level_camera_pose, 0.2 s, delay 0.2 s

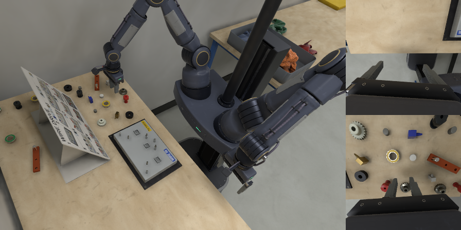R -174 876 865, 0 100 0, -65 0 76, 32. L 336 796 379, 0 100 0, -53 0 85, 110. Base. Camera 1791, 11 77 63, 99 -15 0
R456719466500600500435500576032 L584699345500600500447500585110 B500500500

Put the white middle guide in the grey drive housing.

R454718471500600500412500548032
